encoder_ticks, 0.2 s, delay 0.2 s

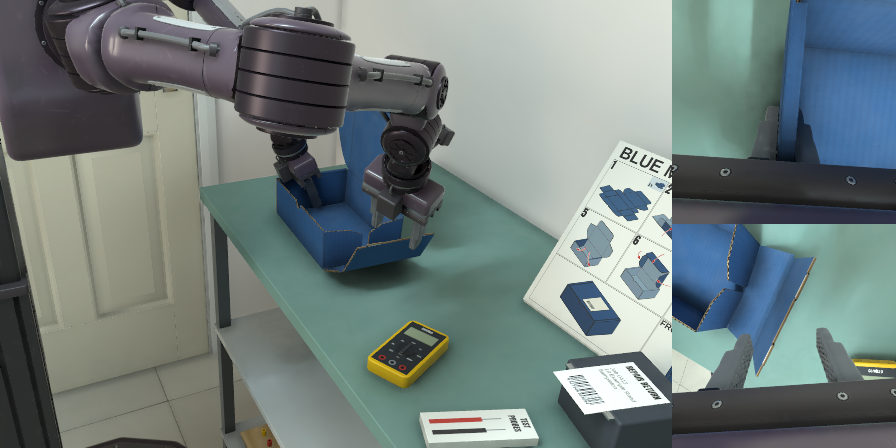R joints 105 71 -118 112 -52 8 104, 472 -248 987, 20 37 -91, 48 -84 -24, 60. L joints 86 32 -118 101 -51 -29 152, 503 119 870, 39 -1 -92, -4 -100 0, 9. Torso joints 800. Base. Camera -38 -1012 1470, 41 78 -46, 89 -45 4
3241,2859,703,3322,1456,2141,3228,60,3029,2416,709,3202,1469,1714,3778,9,800,0,0,2048

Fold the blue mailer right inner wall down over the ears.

3166,3006,719,3340,1593,2101,3422,60,3020,2414,700,3197,1492,1694,3770,8,800,0,0,2048
